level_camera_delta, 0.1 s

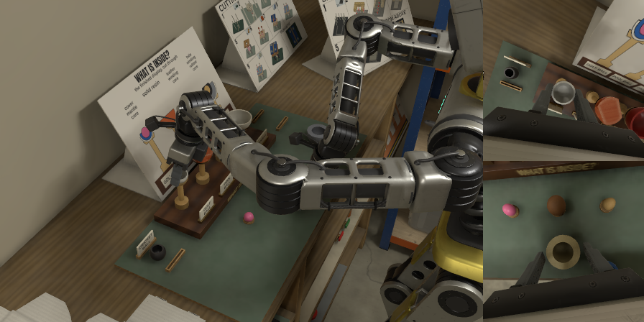R 151 948 981, -33 94 10, 29 0 96, 74. L -144 856 954, -25 97 7, 29 0 96, 41. Base. Camera 992, 0 65 76, 100 0 0

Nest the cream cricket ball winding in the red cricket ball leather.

R500500500500500500483 L500500500500500500510 B500500500
